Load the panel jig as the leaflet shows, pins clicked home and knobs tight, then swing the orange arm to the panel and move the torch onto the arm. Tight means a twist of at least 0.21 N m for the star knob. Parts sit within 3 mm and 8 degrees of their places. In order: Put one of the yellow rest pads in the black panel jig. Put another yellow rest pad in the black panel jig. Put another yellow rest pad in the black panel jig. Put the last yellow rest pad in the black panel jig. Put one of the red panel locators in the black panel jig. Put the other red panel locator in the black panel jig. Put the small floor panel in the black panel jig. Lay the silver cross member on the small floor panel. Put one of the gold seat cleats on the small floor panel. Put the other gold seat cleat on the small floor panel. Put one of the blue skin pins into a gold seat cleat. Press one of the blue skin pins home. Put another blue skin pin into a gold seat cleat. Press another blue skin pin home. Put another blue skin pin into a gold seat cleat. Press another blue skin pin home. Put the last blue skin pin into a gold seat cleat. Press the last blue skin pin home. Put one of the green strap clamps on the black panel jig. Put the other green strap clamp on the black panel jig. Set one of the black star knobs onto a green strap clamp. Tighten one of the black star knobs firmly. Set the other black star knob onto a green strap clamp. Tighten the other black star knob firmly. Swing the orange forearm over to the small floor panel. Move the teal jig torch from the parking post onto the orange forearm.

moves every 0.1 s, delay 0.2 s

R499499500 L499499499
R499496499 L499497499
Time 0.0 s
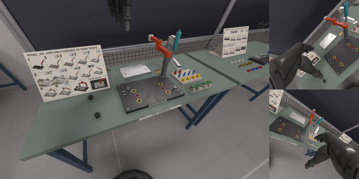C543 R586509312500600500487500599096t515488623i521606624m504606625r487607622l472604602e622508236 L491513348500600500513500401096t515512623i521394624m504394625r487393622l472396602e433499285 E492539

R499491498e501493498 L499490498e503502506
R499483497e501484496 L499482498e505500509
R499476498501500500500e500476496 L499475498501500500500e507494508
R498471499e498472497 L499472499e510490505
R498471499e498472497 L499473499e510487503
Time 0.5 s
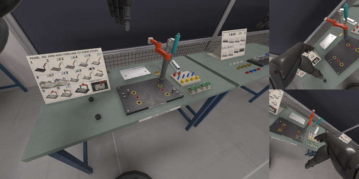C543 R586509313500600500487500599096t515488623i521606624m504606625r487607622l472604602e621509237 L491512349500600500513500401096t515512623i521394624m504394625r487393622l472396602e434503288 E492539

R499475500e499474498 L498476500e508486502
R499477501e500476498 L498478500e508486502
R499478501e500477499 L499479501e508486502
R498479500e500478499 L499480501e507486502
R498480500e500478499 L499480501e507486502
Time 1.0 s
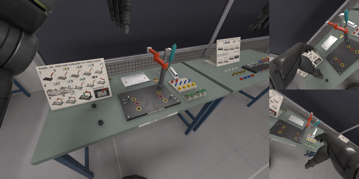C541 R585508317500600501486499599096t515488623i521606624m504606625r487607622l472604602e620508240 L490512353500600501513501401096t515512623i521394624m504394625r487393622l472396602e437509294 E492539

R498480500e501478499 L499481500e506487503
R499479501e501478500 L498480500e507488504
R499481501e502480500 L498482500499500500500e506490505
R499487501499500500500e503485501 L498488501e506495506
Le506502505
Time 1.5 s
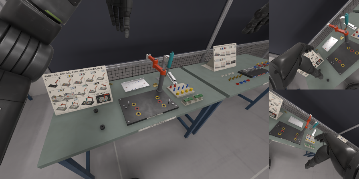C539 R585509320500600501487499599096t515488623i521606624m504606625r487607622l472604602e619508242 L490513356500600501513501401096t515512623i521394624m504394625r487393622l472396602e440514298 E492539

hold
hold
hold
R498498498
hold
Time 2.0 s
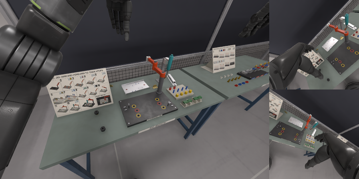C539 R585511321500600499487500599096t515488623i521606624m504606625r487607622l472604602e620508242 L489515357500600500513500401096t515512623i521394624m504394625r487393622l472396602e441517300 E492539

E499509
E497524
E496535
E497530
hold
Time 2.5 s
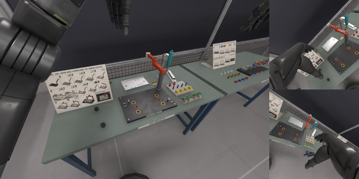C542 R584510322500600500486500599096t515488623i521606624m504606625r487607622l472604602e620506243 L489514357500600500514500401096t515512623i521394624m504394625r487393622l472396602e441516300 E492542

hold
hold
hold
L499499499
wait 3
Ri501500500m501500500r500484501l500495502
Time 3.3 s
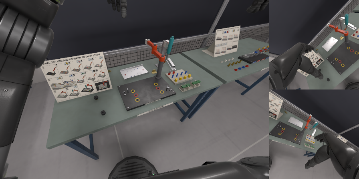C547 R583508324500600500485500599096t515488623i521606624m504606625r487607622l472604602e620505246 L488512358500600500515500401096t515512623i521394624m504394625r487393622l472396602e440514301 E491547

Ri502500500r500456492l502471507
Ri502500500m502500500r502438465l506442491
Rr503453448l507442463
Rr502479458l505468455
Rr501497481l501493468
Rl500500490
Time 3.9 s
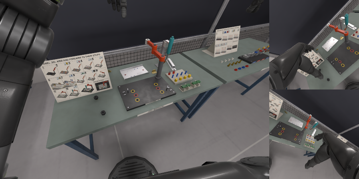C547 R583508324500600500485500599096t515488623i523605624m506606625r489542589l478545593e620505246 L488512358500600500515500401096t515512623i521394624m504394625r487393622l472396602e440514301 E491547

Rr500500498l501500498
Rr500500498l501500498
R499499500500501502500r500500498
R499500500501503505500r500500498
R499501501501504509500
R498502502500506512500r500501499l500501499
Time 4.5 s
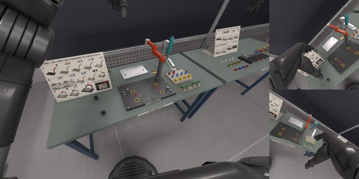C547 R583508324499600500486500599096t515488623i523606624m506606625r490539568l479538561e620505246 L488512358500600500515500401096t515512623i521394624m504394625r487393622l472396602e440514301 E491547

R498502503500507515500r500501499
R498502504500508518500
R497502505499509521500
R496502506498510525500e511522501
R495501507497511528500
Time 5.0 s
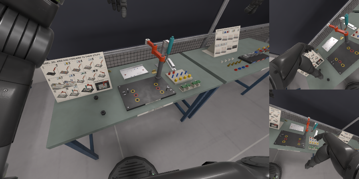C547 R582510326476597502497497600096t515488623i523606624m506606625r490540566l479539560e623511246 L488512358500600500515500401096t515512623i521394624m504394625r487393622l472396602e440514301 E491547

R494500508496512531500
R493499509494511533500
R491498511491510536500
R489497512489509538500e508535513
R487494513487508540500e506536515
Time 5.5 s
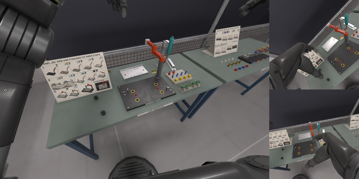C547 R578510330433574505515507599096t515488623i523606624m506606625r490540566l479539560e629525248 L488512358500600500515500401096t515512623i521394624m504394625r487393622l472396602e440515301 E491547

R484491513484506543500e504539520
R481489514480502545500
R476486515476497548500e497540528
R470481516470492554500e494540533
R467476518464485560500e489539537
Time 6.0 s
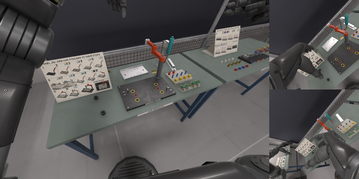C547 R570504337401511504509542590096t515488623i523606624m506606625r490540566l479539560e632544257 L488512358500600500515500401096t515512623i521394624m504394625r487393622l472396602e440515301 E491547

R469476520462481560500e486536536
R476480525460479556500e485528532
R484490531460481550500e486523525
R488501538458483546500e486520522
R488514544456485542500e487519518
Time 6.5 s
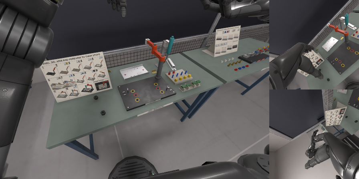C547 R558491347436423506434559546096t515488623i523606624m506606625r490540566l479539560e626561274 L488512358500600500515500401096t515512623i521394624m504394625r487393622l472396602e440514301 E491547

R485528548454486538500e486516518
R479543549452486533500e487514516
R471556547450486529500e486514516
R464565540449487525500
R458572530448488520500
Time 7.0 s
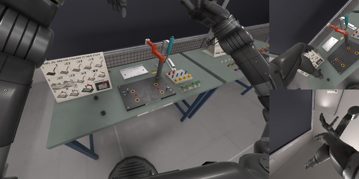C547 R553501372489423563401508493096t515488623i523606624m506606625r490540566l479539560e619570284 L488512358500600500515500401096t515512623i521394624m504394625r487393622l472396602e440515301 E491547

R454579520447488517500e488507513
R454579510449488514500e489504512
R456577500450489511500e489502512
R461571492452491507500e491497512
R468565486453493505500e493493511
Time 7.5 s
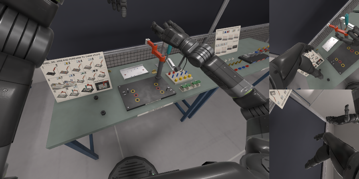C547 R532541389487499599409459488096t515488623i523606624m506606625r490540566l479539560e612576292 L488512358500600500515500401096t515512623i521394624m504394625r487393622l472396602e441514301 E491547

R478555484456496504500e495488511
R488546483459499503500e497486509
R497537484462502501500e498486508
R505527487465505501500e500484506
R510519490469506500500e501483505
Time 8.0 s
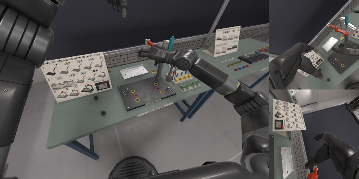C547 R518576382475568569415451517096t515488623i523606624m506606625r490540566l479539560e609573297 L488513358500600500515500401096t515512623i521394624m504394625r487393622l472396602e441514301 E491547

R513512492473507500500e502485503
R512507493479507500500e502486502
R511503494483507500500e502488501
R509501495487505500500e501491501
R506500496491504500500e500495501
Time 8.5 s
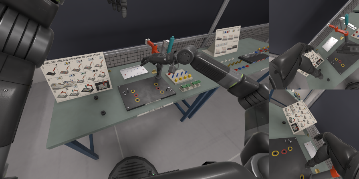C547 R523588376478593528419466548096t515488623i523606624m506606625r490540566l479539560e609565299 L488512358500600500515500401096t515512623i521394624m504394625r487393622l472396602e441514301 E491547

R503499498495502500500e501496500
R501499499498501500500
hold
hold
hold
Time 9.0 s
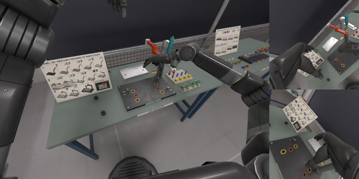C547 R526589374479597515422474557096t515488623i523606624m506606625r490540566l479539560e609562300 L488513358500600500515500401096t515512623i521394624m504394625r487393622l472396602e441515301 E491547

hold
R499498498
R498497497
hold
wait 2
R501499491 L490503496500501500500e487503500
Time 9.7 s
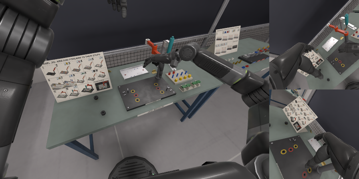C547 R526588374479597515422474557096t515488623i523606624m506606625r490540566l479539560e609562300 L488512358500600500515500401096t515512623i521394624m504394625r487393622l472396602e441515301 E491547

R502499482 L479508493500503499500e470506501
R503499473 L466513490501505499500e452508498
R502498470 L459516487501507500500e443506492
R502499471 L453520485500508500500e437506485
R502498476 L451522484499509500500e437506479
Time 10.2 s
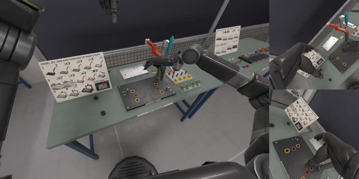C547 R527588366479597516422474557096t515488623i523606624m506606625r490540566l479539560e613561296 L479516356500600501510501400096t515512623i521394624m504394625r487393622l472396602e429516300 E491547

R501500486 L450523484499509500500e441514478
R501499495 L449523484499509500500e447522479
L450522485499509499500e453526479
L449523485500509499500
L450522484500509500500
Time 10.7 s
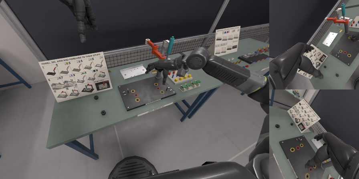C547 R528588359479597516422474557096t515488623i523606624m506606625r490540566l479539560e618560291 L454528349500600500494500400096t515512623i521394624m504394625r487393622l472396602e399522292 E491547

L450522484500509500500
L449522484500509500500
L449523484500509500500
L449523485499509500500
L450522485499509500500
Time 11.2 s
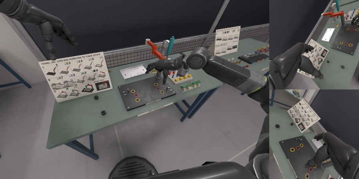C547 R528588359479597515422474557096t515488623i523606624m506606625r490540566l479539560e618560291 L429540342500600501478501402096t515512623i521394624m504394625r487393622l472396602e378537277 E491547

L451522485500509500500
L452522485500509500500
L456520486500508500500
L461517487500507500500
L468514489500506500500
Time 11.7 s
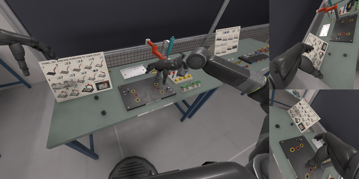C547 R528588359479597515422474557096t515488623i523606624m506606625r490540566l479539560e618560291 L404552335501600500463500407096t515512623i521394624m504394625r487393622l472396602e366548258 E491547

L476511492500504500500
L486506495
L495501498500501501500
hold
hold
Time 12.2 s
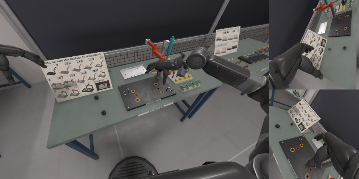C547 R528588359479597515422474557096t515488623i523606624m506606625r490540566l479539560e618560291 L391559331501600501456501410096t515512623i521394624m504394625r487393622l472396602e362551247 E491547

hold
R500499499 L501499499
hold
R501499499 L501498498
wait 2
L501499499
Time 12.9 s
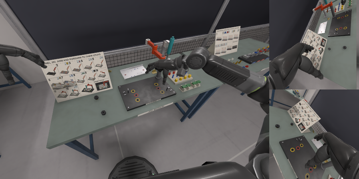C547 R528588359479597515422474557096t515488623i523606624m506606625r490540566l479539560e618560291 L391558331500600500455500411096t515512623i521394624m504394625r487393622l472396602e362551247 E491547

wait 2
B502498500
B506492499
B513482498
B520473497
B527465497
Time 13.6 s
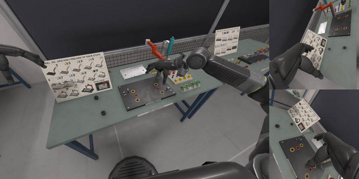C547 R529588359479597516422474557096t515488623i523606624m506606625r490540566l479539560e619560292 L391558331500600501455501411096t515512623i521394624m504394625r487393622l472396602e363551248 E491547

B532457496
B536452495
B539448495
B540447495
B540447495
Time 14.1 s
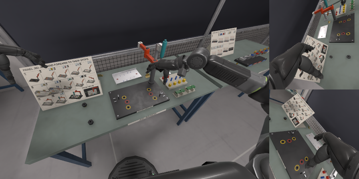C547 R529588359479597516422474557096t515488623i523606624m506606625r490540566l479539560e619560291 L392558331500600500455500411096t515512623i521394624m504394625r487393622l472396602e363551248 E491547

B538448495
B536451495
B532457495
B527464496
R498498497 B521472497
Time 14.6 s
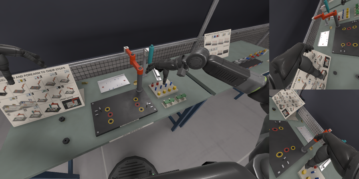C547 R528588359479597515422474557096t515488623i523606624m506606625r490540566l479539560e618560290 L391558331500600500455500411096t515512623i521394624m504394625r487393622l472396602e362551246 E491547

B514481498
B508490499
hold
hold
hold
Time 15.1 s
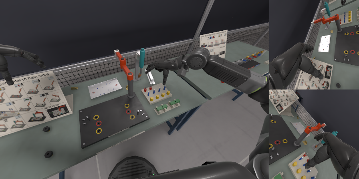C547 R528588358479597515422474557096t515488623i523606624m506606625r490540566l479539560e617560290 L391558330500600500455500411096t515512623i521394624m504394625r487393622l472396602e361551245 E491547

hold
hold
hold
hold
hold
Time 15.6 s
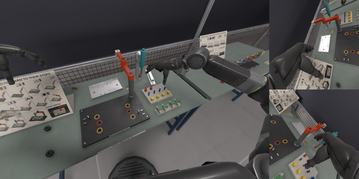C547 R529588359479597515422474557096t515488623i523606624m506606625r490540566l479539560e618560291 L391558331500600500455500411096t515512623i521394624m504394625r487393622l472396602e362551247 E491547

R500500499i500498501
R501507500499497499500t500506501i500491501m500494500
R502515501498493497500t500511501i500486501m500488500
R502521502498491496500t500511501i501488500m500488500
R502523502498490496500t500512500i501490500m500488500
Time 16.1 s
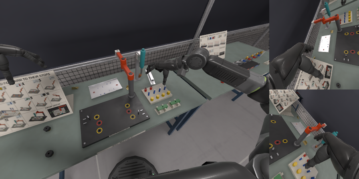C547 R529589359479597515421475557096t515489623i523602625m506605625r490540566l479539560e618561291 L391558331500600500455500411096t515512623i521394624m504394625r487393622l472396602e362551247 E491547

R502524502498490496500t500512500i500489500m500488500
R502523502498490496500t500512500i500488500m500488500
R502522502498491496500t500513500i500489500m500488500
R502522502498491496500t500511500i500489500m500488500
R502523501498491495500t500510500i500494500m500489500
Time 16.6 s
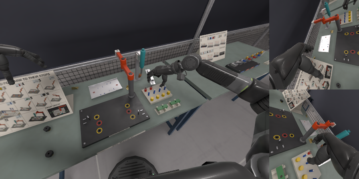C547 R530601360484598508411483543059t515509624i524582626m506584625r490540566l479539560e615565294 L391558331500600500455500411096t515512623i521394624m504394625r487393622l472396602e362551247 E491547

R502524501499490495500t500503500i500495500m500495500
R501523502499490495500t500503500i500498500m500497500
R501522502499490495500t500499500
R502522501499491495500t500507499i500496499m500496499r500500499l500500499
R502522501499491496500t500502500i500500499m501500500r499500500l500499500e490505508
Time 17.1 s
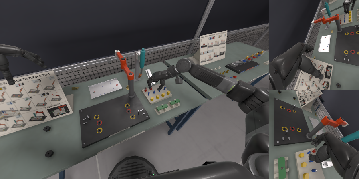C547 R531613361492600503404491528036t515520624i524571626m506571625r490540566l479539560e610569298 L391558331500600500455500411096t515512623i521394624m504394625r487393622l472396602e362551247 E491547

R502522501499491496500t500504499i500498499m500498499r500500499l500499500e490504508
R502521501500492496500t500499500i500502500m500502500r500500501
R501519500m500501500
R501515500i500502501l500501500
R501508499
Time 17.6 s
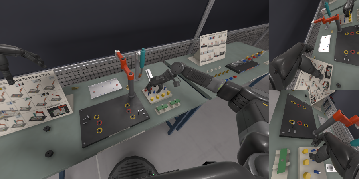C547 R532625362499600500401499512029t515524624i524569625m506569625r490540566l479538559e605572302 L391558331500600500455500411096t515512623i521394624m504394625r487393622l472396602e362551247 E491547

R501502499
Rr500500499
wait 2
R500500499
R500503499
R499505498
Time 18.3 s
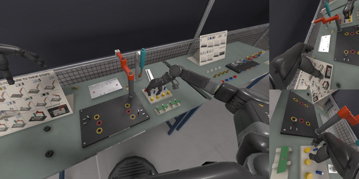C547 R532629362500600500401500511032t515523624i524571626m506570625r490540566l479539559e604574303 L391558331500600500455500411096t515512623i521394624m504394625r487393622l472396602e362551247 E491547

R499505498
R499504498
R500505499
R500505498
R500505498
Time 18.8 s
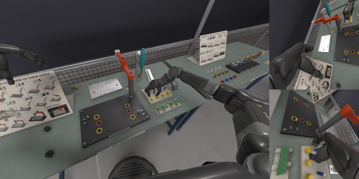C547 R531632362500600500401500511032t515523624i524571626m506570625r490540566l479539559e603575302 L391558331500600500455500411096t515512623i521394624m504394625r487393622l472396602e362551247 E491547

R500505498
R500505499
R500505499
R500505499
R500505499
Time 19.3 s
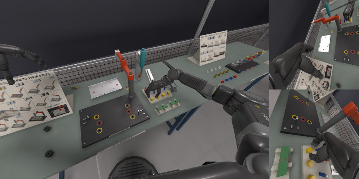C547 R531635362500600500401500511032t515523624i524571626m506570625r490540566l479539559e603576302 L391558331500600500455500411096t515512623i521394624m504394625r487393622l472396602e362551247 E491547

R500505499
R501505499
R501505499
R501505499
R501505499
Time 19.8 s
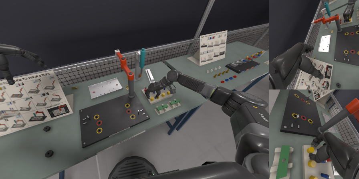C547 R531638362500600500401500511032t515523624i524571626m506570625r490540566l479539559e602578302 L391558331500600500455500411096t515512623i521394624m504394625r487393622l472396602e362551247 E491547

R501505499
R500505499
R500504499
R501504499
R501504499
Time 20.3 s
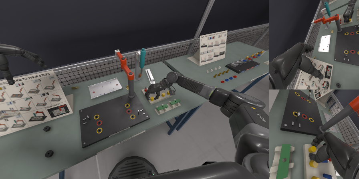C547 R531641362500600500401500511032t515523624i524571626m506570625r490540566l479539559e601579302 L391558331500600500455500411096t515512623i521394624m504394625r487393622l472396602e362551247 E491547

R501504499
R501499499
hold
hold
hold
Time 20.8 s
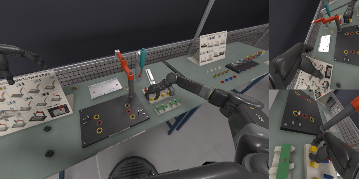C547 R531642362500600500401500511032t515523624i524570625m506570625r490540566l479539559e601580302 L391558331500600500455500411096t515512623i521394624m504394625r487393622l472396602e362551247 E491547

hold
hold
R502497498
R502496498t500502501i500497500m500498501
R502496498t500504501i500494500m500496501
R501497499500499500500t500504500m500495500
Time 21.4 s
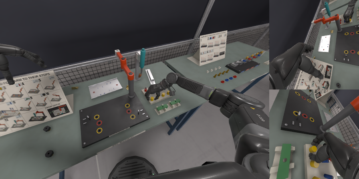C547 R531642361500600500401500511032t515523624i524570626m506570625r490540566l479539559e601580302 L391558331500600500455500411096t515512623i521394624m504394625r487393622l472396602e362551247 E491547

Rt500506500i500494500m500494500
Rt500506500i500494500m500494500
Rt500505500i500494500m500494500
Rt500502499i500498499m500498499
Rt501509497i499495498m500496498r500500499l500500499
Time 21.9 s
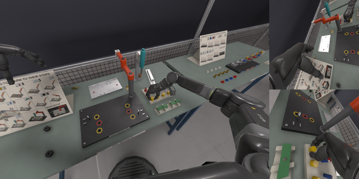C547 R531641361500600500401500510019t515529625i524563626m506563626r490540566l479539559e602579302 L391558331500600500455500411096t515512623i521394624m504394625r487393622l472396602e362551247 E491547

Rt502517494i498492497m499493496r500500497l500500497
Rt502522493i498490497m499491496l501500497
Rt502520494r500500497
Ri498489496m500491496r500500497l501501498
Rl501501498
